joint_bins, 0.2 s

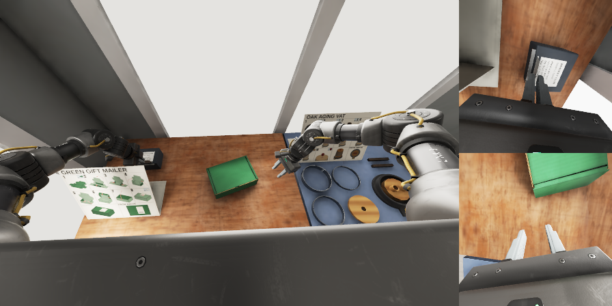R joints 72 39 -116 85 -42 7 -154, 463 -268 122, -11 32 -94, 95 32 0, 40. L joints 56 48 -85 67 -48 -16 14, 567 452 115, 25 1 -97, 97 4 25, 5. Torso joints 948. Base. Camera 117 -5 850, 54 -2 -84, -5 -100 0

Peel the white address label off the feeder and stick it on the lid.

128 129 128 130 128 127 128 93 127 130 128 133 128 126 129 0 128 128 128 128
